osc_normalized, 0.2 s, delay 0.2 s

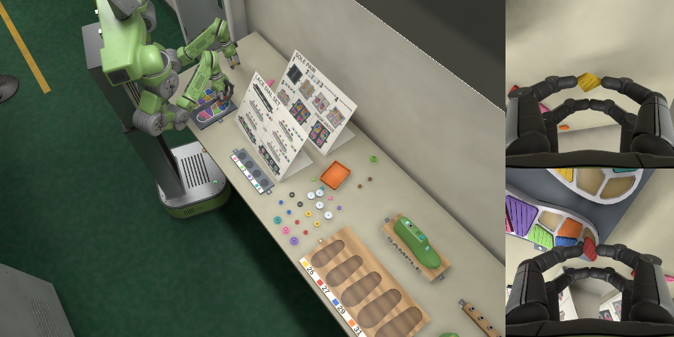R 342 -40 56, 14 -15 -98, 71 70 -1, 15, tips 18 -16 131, 18 16 132, -18 6 131, -18 -6 131. L 448 163 67, 19 -2 -98, 7 100 0, 29, tips 18 22 131, 18 -24 131, -18 -6 130, -18 6 130. Base. Camera 205 -1303 1593, 8 47 -88, 95 -30 -8

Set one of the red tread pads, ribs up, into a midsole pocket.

[0.001, 0.000, -0.011, -0.003, 0.004, -0.008, 0.99, 0.000, 0.000, 0.000, 0.000, 0.000, -0.007, 0.000, 0.000, 0.000, 0.000, 0.000, 0.000, 0.000, 0.000, 0.000, 0.000, 0.000, 0.000, 0.77, 0.000, 0.000, 0.000, 0.000, 0.000, 0.000, 0.000, 0.000, 0.000, 0.000, 0.000, 0.000, 0.000, 0.000, 0.000]
